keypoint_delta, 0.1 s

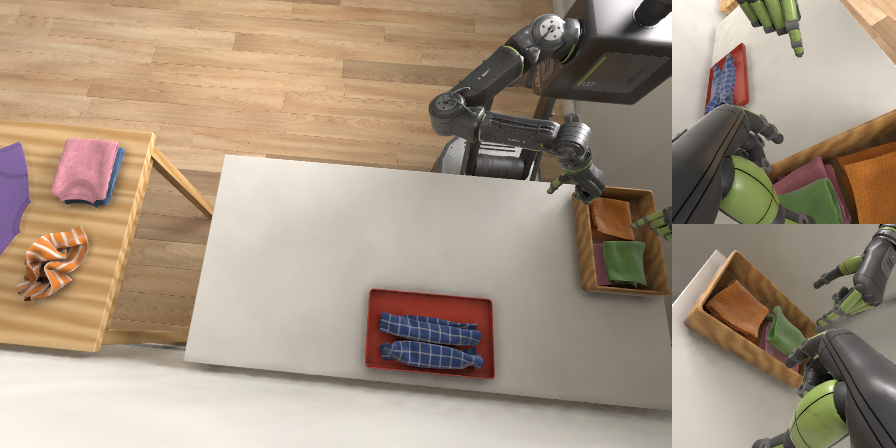R 630 924 365, -1 98 -21, 96 -5 -26, 55, tips 15 -1 124, 15 94 125, 6 44 75, -10 40 66, -21 39 60. L 834 925 282, 0 100 0, 100 0 7, 55, tips 15 1 125, 15 -94 126, 6 -44 74, -10 -40 66, -21 -39 59. Base. Camera 1125, 0 96 29, 100 0 0

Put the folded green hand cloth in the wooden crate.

R501500500504500498495501500t500500500i500500500m500500499r500500499l500500500 L500500500496501499505501499t500500500i500500500m500500500r500500500l500500500 B452477500
